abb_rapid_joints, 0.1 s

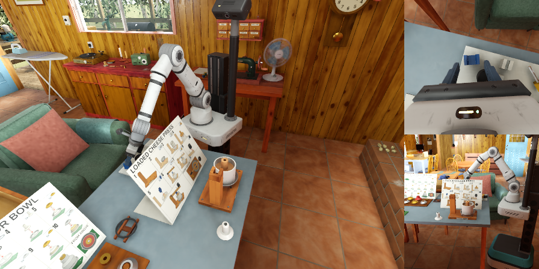R joints -8 30 108 -45 35 -84, 626 -11 86, 28 -37 -88, -79 -61 0, 58. Torso joints 440. Base. Camera 980 810 789, -61 -54 -58, -64 77 -4
MoveAbsJ [-8.1,30.3,108.4,-44.7,35.4,-84.0], vmax, fine, tool0;
g_MoveTo 58.4;
Set_torso [440.2];
Set_base [0.0,0.0,0.0];

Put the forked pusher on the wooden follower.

MoveAbsJ [-6.8,33.6,108.0,-48.9,32.6,-80.4], vmax, fine, tool0;
